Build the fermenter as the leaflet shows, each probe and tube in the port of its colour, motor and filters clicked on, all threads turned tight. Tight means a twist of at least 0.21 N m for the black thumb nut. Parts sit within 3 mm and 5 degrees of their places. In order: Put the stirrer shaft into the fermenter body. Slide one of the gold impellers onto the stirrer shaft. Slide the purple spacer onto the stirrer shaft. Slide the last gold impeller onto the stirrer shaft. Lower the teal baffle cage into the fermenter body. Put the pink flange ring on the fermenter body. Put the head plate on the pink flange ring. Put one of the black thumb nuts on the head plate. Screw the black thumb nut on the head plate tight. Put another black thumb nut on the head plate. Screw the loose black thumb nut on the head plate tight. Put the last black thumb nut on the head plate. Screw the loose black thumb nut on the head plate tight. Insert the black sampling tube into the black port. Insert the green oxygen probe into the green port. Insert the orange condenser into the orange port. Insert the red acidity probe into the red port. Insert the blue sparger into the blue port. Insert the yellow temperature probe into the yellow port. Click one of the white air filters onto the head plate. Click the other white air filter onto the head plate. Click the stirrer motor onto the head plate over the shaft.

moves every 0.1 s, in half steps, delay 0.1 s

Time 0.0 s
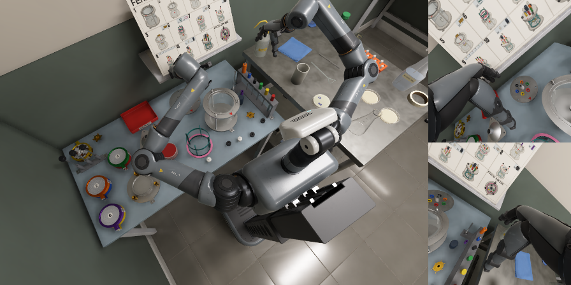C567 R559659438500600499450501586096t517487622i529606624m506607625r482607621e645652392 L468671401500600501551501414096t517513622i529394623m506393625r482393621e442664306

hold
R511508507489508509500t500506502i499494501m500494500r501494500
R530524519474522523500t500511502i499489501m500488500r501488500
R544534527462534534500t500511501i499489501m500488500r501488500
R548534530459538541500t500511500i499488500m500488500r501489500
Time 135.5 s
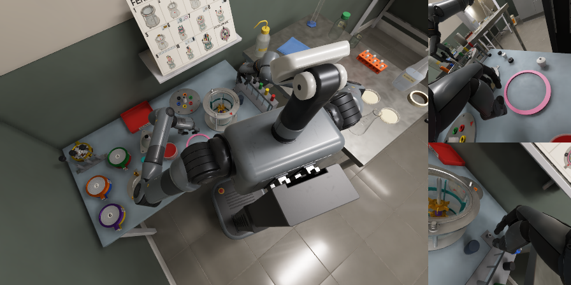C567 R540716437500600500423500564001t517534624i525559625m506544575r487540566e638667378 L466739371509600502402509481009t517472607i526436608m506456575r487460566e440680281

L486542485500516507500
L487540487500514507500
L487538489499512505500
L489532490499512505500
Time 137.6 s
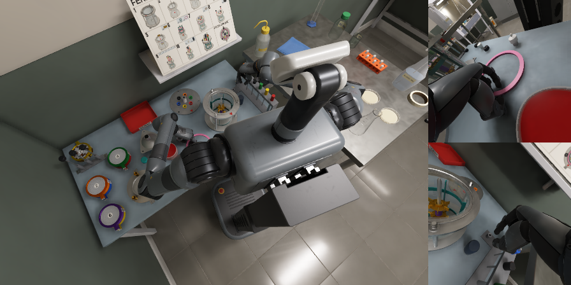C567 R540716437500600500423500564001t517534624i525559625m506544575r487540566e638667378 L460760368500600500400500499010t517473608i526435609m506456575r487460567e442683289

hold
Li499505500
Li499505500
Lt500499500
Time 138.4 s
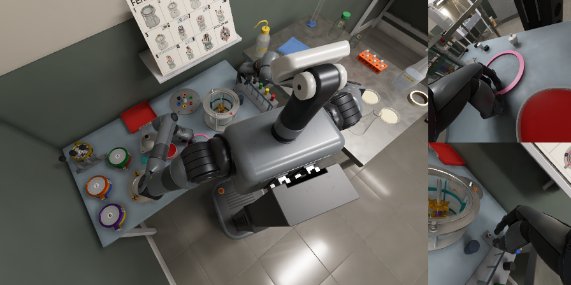C567 R540716437500600500423500564001t517534624i525559625m506544575r487540566e638667378 L460760368500600500400500499000t517466608i525444609m506456575r487460567e442683289

Lt502490495i500509494m500500498r500500499
Lt504480488i499518486m500500497r500500497
Lt505473482i498523479
Lm500500497r500500497
Lt506472482i498525479m500500497r500500497
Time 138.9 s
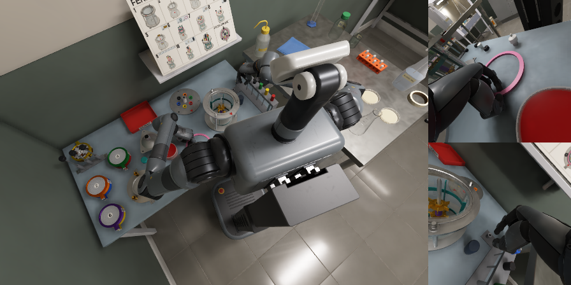C567 R540716437500600500423500564001t517534624i525559625m506544575r487540566e638667378 L460760368500600500400500499000t517465607i525445609m506456573r487460564e442683289

Lm500500497r500500497
Li498525478m500500497r500500497
L499496498500498500500m500500497r500500497
L497474495500496500500
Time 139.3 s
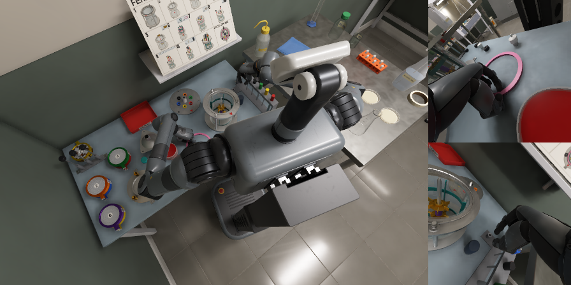C567 R540716437500600500423500564001t517534624i525559625m506544575r487540566e638667378 L460760368500600500400500499000t516464608i525445610m506456569r487460561e442683289

L494446494500492500500m500500497r500499497
L494426490500486500500
L491416489500482500500t506474482i498526476m500500497
L493414492500482500500
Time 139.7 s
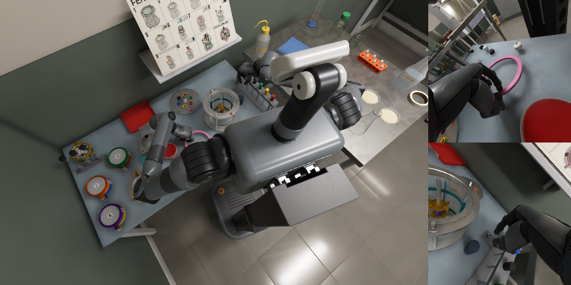C567 R540716437500600500423500564001t517534624i525559625m506544575r487540566e638667378 L459750366500600500400500493000t517464608i525445610m506456566r487459558e440679283

L496414500499480498500m500499498r500498499
L498414508499478498500
L500414516500480500500
L505418525500480500500e494492501
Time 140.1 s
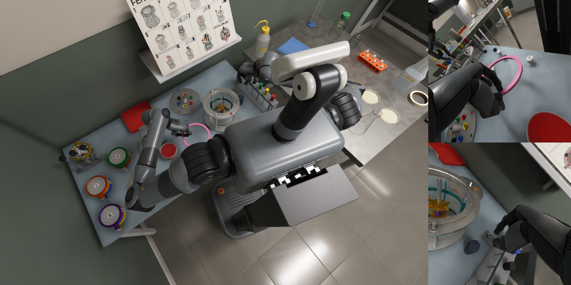C567 R540716437500600500423500564001t517534624i525559625m506544575r487540566e638667379 L458731366500600500403500477000t517464608i525445610m506455564r486457556e436673276

L511420533499478498500
L518428543499476498500
L526438552500476500500
L538450559500476500500
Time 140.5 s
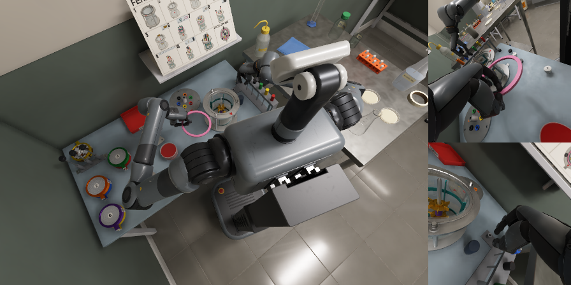C567 R540716437500600500423500564001t517534624i525559625m506544575r487540566e638667378 L460713373500600500408500461000t517464608i525445610m506455563r486457556e435672279

L546462561500476500500
L556478559500474500500
L565490554500474500500
L573500545502474499500
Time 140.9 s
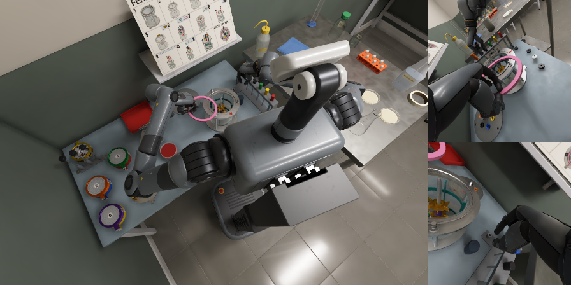C567 R540716437500600500423500564001t517534624i525559625m506544575r487540566e638667378 L470705386500600499417499445000t517464608i525445610m506455563r486457556e434674289

L578506537502472499500e529534534
L578504533503472501500i498526475e533536536
L571500532503476501500e531530537
L548506525502484499500
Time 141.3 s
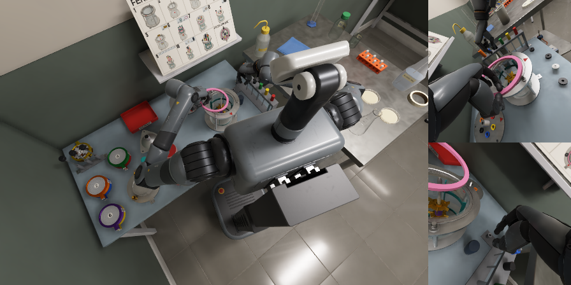C567 R540716437500600500423500564001t517534624i525559625m506544575r487540566e638667379 L486705395500600500430500429000t517464608i525445610m506455563r486457556e440681299

L525510515500490500500
L508508505500496500500
hold
hold
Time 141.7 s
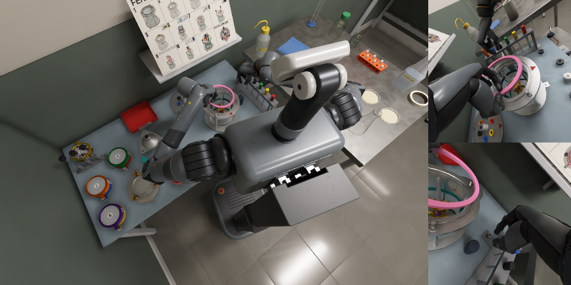C567 R540716437500600500423500564001t517534624i525559625m506544575r487540566e638667379 L493706399500600500436499423000t517464608i525445610m506455563r486457556e443684303

hold
hold
hold
hold
